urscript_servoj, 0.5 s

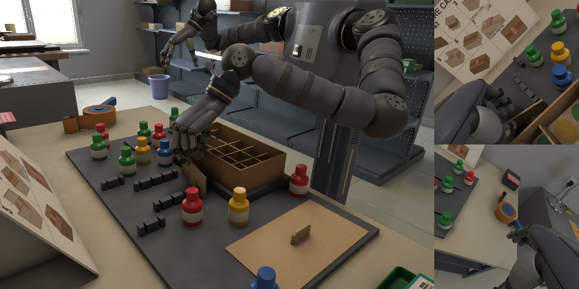R joints 56 58 -38 130 57 -98 54, 473 -246 191, 0 0 -100, 100 0 0, 96, tips 15 -12 123, 21 106 124, 4 106 125, -13 107 122, -28 104 102. L joints 52 45 -42 96 43 -82 37, 619 280 87, -4 0 -100, -100 -6 4, 14, tips 15 -32 124, 24 -61 125, 7 -62 125, -10 -41 65, -22 -39 59. Torso joints 631. Base. Camera 824 847 386, -38 -83 -41, -91 41 3
servoj([0.9716, 1.0164, -0.6553, 2.2769, 1.0020, -1.7146, 0.9342]) # right
rq_move(0) # right
set_thumb([0.015, -0.012, 0.123]) # right
set_index([0.021, 0.106, 0.124]) # right
set_middle([0.004, 0.106, 0.125]) # right
set_ring([-0.013, 0.107, 0.122]) # right
set_little([-0.028, 0.104, 0.102]) # right
servoj([0.9039, 0.7793, -0.7410, 1.6750, 0.7545, -1.4239, 0.6458]) # left
rq_move(218) # left
set_thumb([0.015, -0.032, 0.124]) # left
set_index([0.024, -0.061, 0.125]) # left
set_middle([0.007, -0.062, 0.125]) # left
set_ring([-0.010, -0.041, 0.065]) # left
set_little([-0.022, -0.039, 0.059]) # left
set_torso([0.631])
set_base([0.000, 0.000, 0.0000])

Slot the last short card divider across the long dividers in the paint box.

servoj([0.8916, 0.7755, -0.7460, 1.6676, 0.7422, -1.4103, 0.6482]) # left
rq_move(240) # left
set_thumb([0.015, -0.036, 0.124]) # left
set_index([0.024, -0.056, 0.125]) # left
set_middle([0.007, -0.057, 0.125]) # left
set_little([-0.021, -0.039, 0.060]) # left
set_base([0.000, 0.000, 0.0002])
